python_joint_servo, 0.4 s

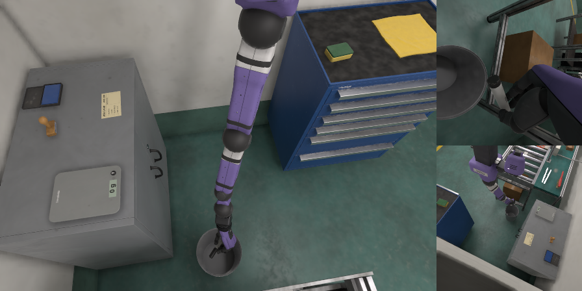R joints -61 14 22 -13 -5 -85, 158 366 493, 57 19 -80, -67 67 -31, 11, tips 15 33 122, 21 60 122, 4 59 123, -12 53 119, -28 55 107. Torso joints 293. Camera 194 557 1762, -7 -48 -87, -99 15 0
arm.servo_j([-1.061, 0.244, 0.393, -0.231, -0.083, -1.478])
arm.gripper.move(0.011)
arm.move_thumb(0.015, 0.033, 0.122)
arm.move_index(0.021, 0.060, 0.122)
arm.move_middle(0.004, 0.059, 0.123)
arm.move_ring(-0.012, 0.053, 0.119)
arm.move_little(-0.028, 0.055, 0.107)
torso.move(0.293)

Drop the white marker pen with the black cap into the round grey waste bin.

arm.servo_j([-1.059, 0.194, 0.500, -0.233, -0.141, -1.466])
arm.gripper.move(0.000)
arm.move_thumb(0.016, 0.042, 0.120)
arm.move_index(0.021, 0.054, 0.121)
arm.move_middle(0.004, 0.057, 0.123)
arm.move_little(-0.028, 0.055, 0.108)
torso.move(0.251)
